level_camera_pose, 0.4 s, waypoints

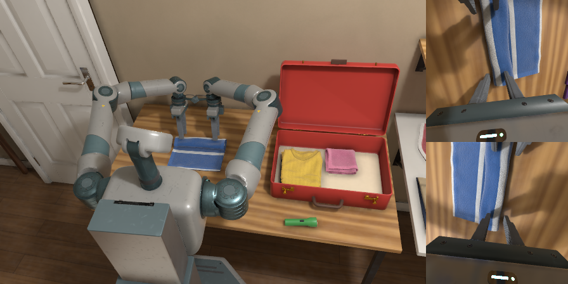R -127 1245 1246, -5 96 -26, 17 27 95, 38. L -293 1244 1273, -5 96 -27, -18 -27 -95, 41. Base. Camera 2050, -8 72 69, 99 11 0
R468811561495596474517527595038 L427811568495596473482473405041 B500500500

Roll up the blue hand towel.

R468816561495596473517528595038 L427816568494596472483472406041
